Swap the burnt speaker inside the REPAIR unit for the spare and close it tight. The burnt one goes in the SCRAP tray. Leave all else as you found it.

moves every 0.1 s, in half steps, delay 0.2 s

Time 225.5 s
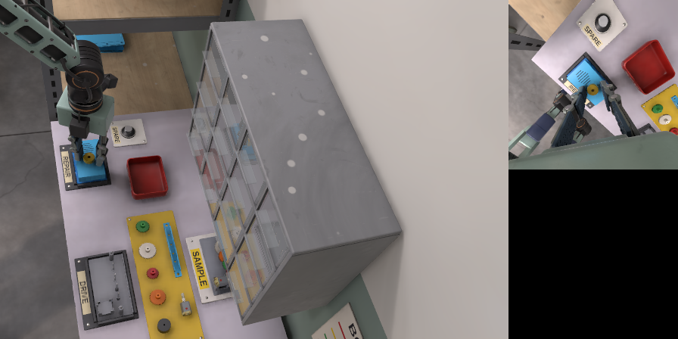C555 R462752411500600500596500471033e405617392

R500500500500608500466
R500500500500566500500
R500500500500522500500
hold
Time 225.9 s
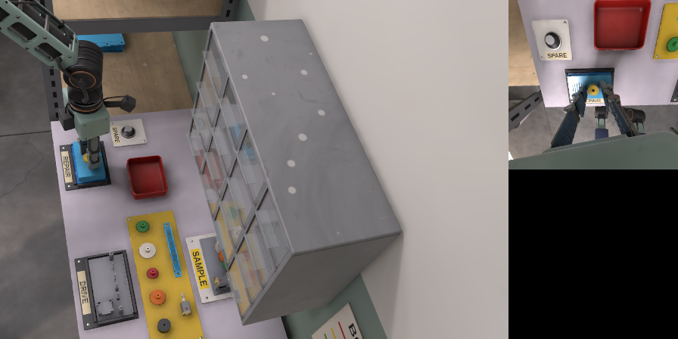C555 R462751411500600500542500409024e399621400

hold
hold
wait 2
R500500500500450500500
R500500500500400500500
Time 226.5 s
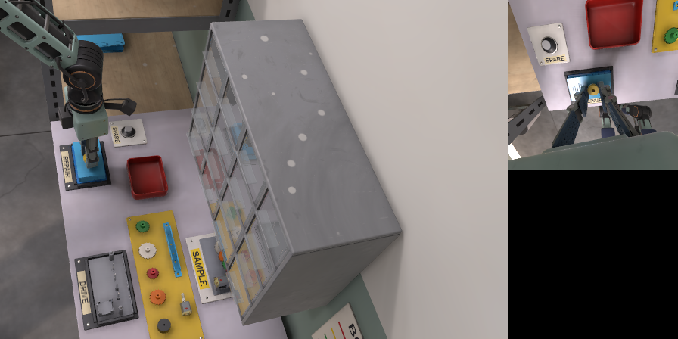C555 R462751411500600500541500409023e399621400

R500500500499384498500
R500500500499386498500
R502500499500384500500
R502500499500384500500
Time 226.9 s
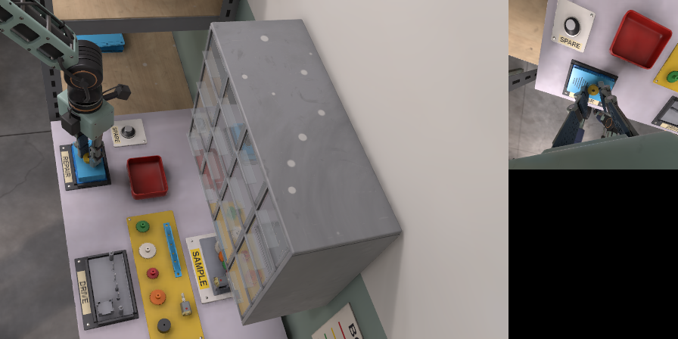C555 R462751411500600500585500448023e402618395

R502500499500382500500
R502500499500382500500
R502500499502384499500
R502500499502386499500
